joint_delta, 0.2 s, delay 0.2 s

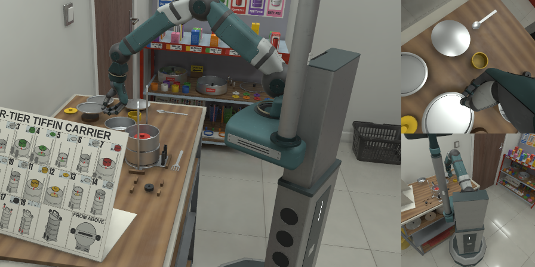R joints -18 46 84 42 165, 666 193 965, 60 37 -71, -58 -41 -71, 0, tips 15 41 124, 21 55 125, 4 54 124. Torso joints 701. Base. Camera -460 1215 1620, 50 -74 -45, -81 -58 6

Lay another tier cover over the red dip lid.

R481349622532470500t502515495i499490496m500496498 B500500500
